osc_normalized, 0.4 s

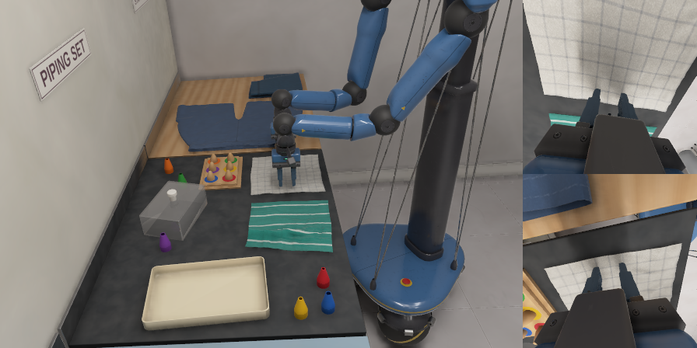R 469 -199 834, -1 0 -100, -92 39 1, 34. L 547 -3 834, 0 0 -100, -92 39 1, 35. Base. Camera 1068 1199 1692, -28 -80 -53, -93 37 -6

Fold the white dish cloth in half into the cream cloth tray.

[-0.001, 0.003, -0.077, 0.000, 0.000, 0.000, 0.28, -0.001, 0.001, -0.080, -0.013, 0.003, 0.006, 0.27, 0.000, 0.000, 0.000]
